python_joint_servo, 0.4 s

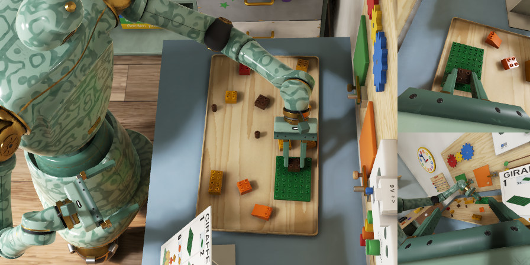R joints 18 31 20 142 -106 77 -38, 443 -178 978, 48 88 -7, 86 -48 -17, 110. L joints 71 25 -38 63 -133 87 -73, 712 170 755, 28 -56 -78, -90 -44 0, 30. Torso joints 166. Base. Camera 1046 -554 2356, -33 37 -87, 84 53 -10
right.servo_j([0.309, 0.532, 0.345, 2.480, -1.851, 1.352, -0.667])
right.gripper.move(0.110)
left.servo_j([1.237, 0.436, -0.669, 1.099, -2.313, 1.510, -1.266])
left.gripper.move(0.030)
torso.move(0.166)
base.move(0.000, 0.000, 0.000)

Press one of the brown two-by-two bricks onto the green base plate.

right.servo_j([0.310, 0.533, 0.343, 2.478, -1.852, 1.352, -0.668])
left.servo_j([1.214, 0.436, -0.655, 1.107, -2.302, 1.484, -1.271])
left.gripper.move(0.001)
